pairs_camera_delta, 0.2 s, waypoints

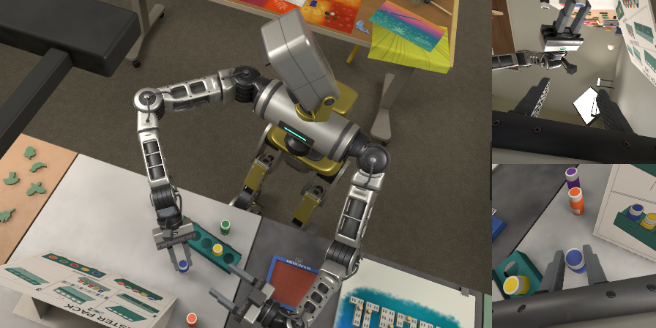R -182 286 1154, 21 94 27, -93 28 -25, 28. L -58 295 1016, -82 -52 23, -54 59 -60, 70. Base. Camera 1240, 8 -50 -86

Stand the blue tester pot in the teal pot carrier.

R: position x=+12 y=-20 z=-31 rotation rx=+0.1 ry=-0.6 rz=-1.0 grip=-5 | L: position x=+0 y=+0 z=+0
